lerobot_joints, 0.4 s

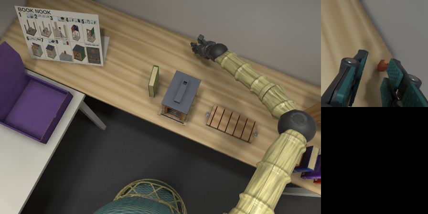R joints 86 25 66 72 87 23 11, 993 -21 112, 50 44 -75, 66 -75 0, 31. Torso joints 772. Base. Camera 251 -23 1332, 28 8 -96, 27 -96 0
{"j1.pos": 86.0, "j2.pos": 25.1, "j3.pos": 65.7, "j4.pos": 71.8, "j5.pos": 86.6, "j6.pos": 22.7, "j7.pos": 11.5, "grip.pos": 27, "t1.pos": 771.7, "forward.pos": 0.0, "left.pos": 0.0, "turn_left.pos": 0.0}

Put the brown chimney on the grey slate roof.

{"j1.pos": 75.6, "j2.pos": 22.3, "j3.pos": 81.4, "j4.pos": 57.4, "j5.pos": 105.0, "j6.pos": 30.7, "j7.pos": -26.7, "grip.pos": 27, "t1.pos": 770.9, "forward.pos": 0.1, "left.pos": 0.0, "turn_left.pos": 0.0}
